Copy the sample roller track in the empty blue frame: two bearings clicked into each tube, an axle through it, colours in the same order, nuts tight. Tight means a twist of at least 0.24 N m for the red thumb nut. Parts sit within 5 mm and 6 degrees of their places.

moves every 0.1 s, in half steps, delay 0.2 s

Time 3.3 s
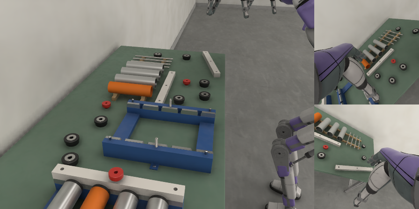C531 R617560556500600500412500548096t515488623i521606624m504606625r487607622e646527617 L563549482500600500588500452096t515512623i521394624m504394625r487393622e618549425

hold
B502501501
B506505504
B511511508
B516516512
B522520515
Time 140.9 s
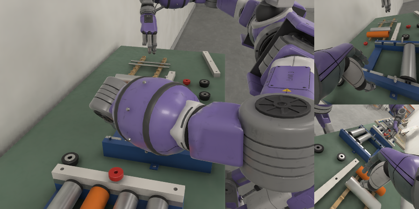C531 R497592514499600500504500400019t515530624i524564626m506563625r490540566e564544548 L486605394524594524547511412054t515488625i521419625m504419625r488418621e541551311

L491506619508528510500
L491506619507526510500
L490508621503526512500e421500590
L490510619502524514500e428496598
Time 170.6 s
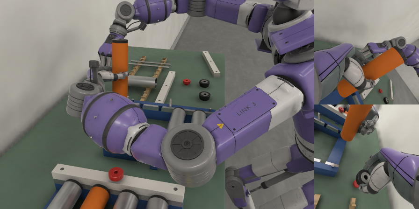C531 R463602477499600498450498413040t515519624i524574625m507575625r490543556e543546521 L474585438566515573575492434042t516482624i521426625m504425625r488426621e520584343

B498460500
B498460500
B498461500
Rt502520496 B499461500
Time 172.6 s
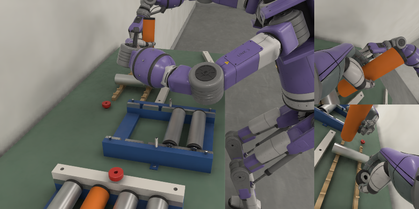C531 R482602552499600498450498413040t516519624i524574625m507574625r490543556e562546597 L493585513566515573575492434042t515482624i521426625m504425625r488425621e540584419

B499482500
B499485500
B499486500
B500488500
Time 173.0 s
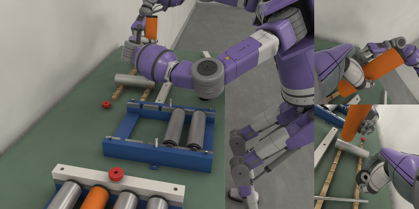C531 R484602560499600498450498413040t516519624i524574625m507574625r490543556e564546603 L495585521566515573575492434042t515482624i521426625m504425625r488425621e541584425

B500490500
B500492500
B499494500
B499496500
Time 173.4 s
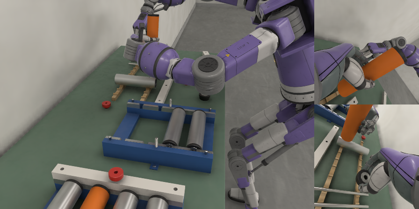C531 R485602565499600498450498413040t516519624i524574625m507574625r490543556e565546609 L496585526566515573575492434042t515482624i521426625m504425625r488425621e542584431

hold
hold
hold
L508498508495500513500
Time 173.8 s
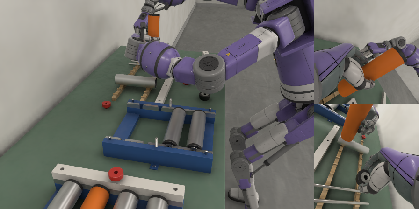C531 R486602567499600498450498413040t516519624i524574625m507574625r490543556e566546610 L497585528566515573575492434042t515482624i521426625m504425625r488425621e543584432

L519496518486500528500
L527494528480500539500
L531496532476500547500
L534496534473502550500t502476495r500504499
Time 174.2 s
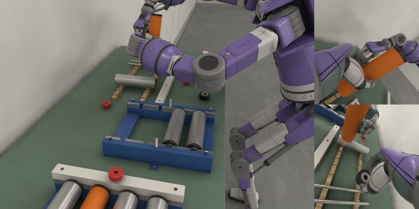C531 R486602567499600498450498413040t516519624i524574625m507574625r490543556e566546610 L499585529564526572575496434042t515482624i521426625m504425625r488425621e543582431

L534496534473504550500
L534498534472504553500
L533500532473506550500e484446504
L535500531473508550500e483448511
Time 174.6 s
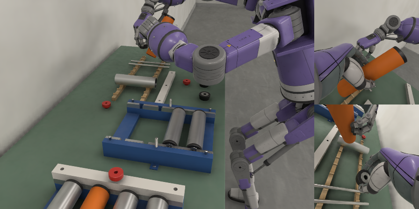C531 R486602567499600498450498413040t516519624i524574625m507574625r490543556e566546610 L506586537546564561572513432042t516482624i521426625m504426625r488426621e540571429

L535502531472510553500
L535504531473510550500
L534506529473512550500
L533508527473512550500
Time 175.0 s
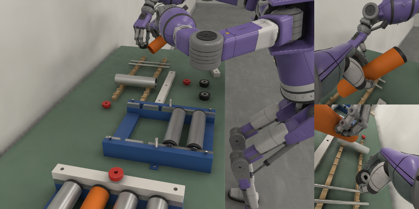C531 R486602567499600498450498413040t516519624i524574625m507574625r490543556e566546610 L513588544519588543560524424042t516482624i521426625m504426625r488426621e537562433

Rt502520496m499488496 L533508527473514550500
L532510525473514550500
L534512525474516552500
L533514523478516551500
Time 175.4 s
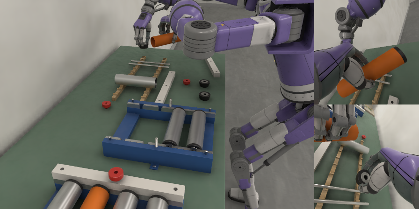C531 R486602567499600498450498413040t516519624i524574625m507574625r490543556e566546610 L518590548491596526544528415042t516482625i521426625m504426625r488426621e534559440

L533516521477516549500
L532516519478518551500e489486552
R504496500 L529518518478518551500e491488556
R520484500497496499500 L529520516480518550500e494494557
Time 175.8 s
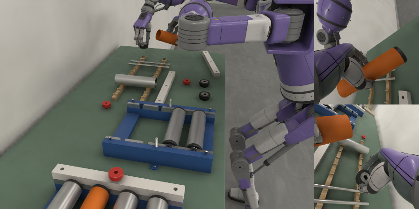C531 R486602567499600498450498413040t517519624i524574625m506574625r490543556e566546610 L524593553456589512523524406042t516482625i521426625m504426625r488426621e530557451

R539470499497490497500 L530522515481518552500
R556452500496486495500 L530520514481518553500t499476495m500506499
R571446498494484492500 L526524511482518551500
R577442498492484492500t500520496 L524524510482520551500e501504549
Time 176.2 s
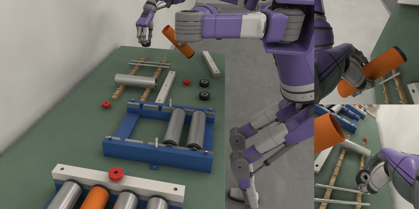C531 R492597566500600497455497411040t517519624i524574625m506574625r490543556e570543615 L530597557423563508499513401042t517482625i521426625m504426625r488426621e529556466

R582440498492482492500 L525526509484520550500
R582442498493482490500 L520534507489516546500e505540533
R579446497493482490500 L515542505490514539500e510570513
R573460498492482492500 L510548502493508525500e510574498
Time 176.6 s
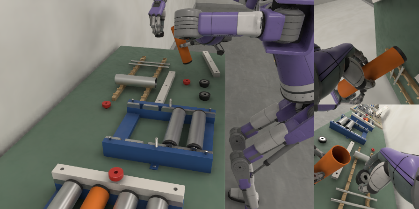C531 R509584566506600492467495406040t516519624i524573625m506574625r490543556e580539622 L534601559406530515483497402042t516482625i521426625m504426625r488426621e529561475

R564478497495484493500 L504546500498504510500e511564491
R546504496495490493500 L502534499e510546487
R526522494 L500518500e506528489
R512518497499498498500 L498508501500500500500e504516494
